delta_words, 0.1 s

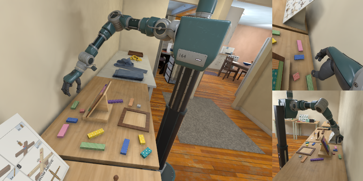R -324 416 688, 0 100 1, -60 1 -80, 41, tips 15 19 125, 24 75 126, 7 75 125, -10 41 66, -21 39 60. Base. Camera 577, 7 44 89, 99 -16 0

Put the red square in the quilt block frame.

R right 4 down 4 away 3 ccw 3 close 1t500500500i500500500m500500500r500500500l500500500 B500500500
